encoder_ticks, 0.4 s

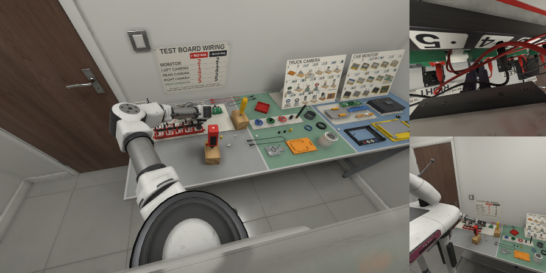R joints -29 93 118 93 -35 -76 -114, 905 -27 57, 71 40 -58, -49 87 1, 7. Torso joints 670. Base. Head -11 52. Camera 242 -15 654, 60 -12 -79, -20 -98 0
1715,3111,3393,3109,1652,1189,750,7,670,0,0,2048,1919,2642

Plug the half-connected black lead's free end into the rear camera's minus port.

1719,3097,3398,3096,1659,1198,750,0,669,0,0,2048,1919,2642
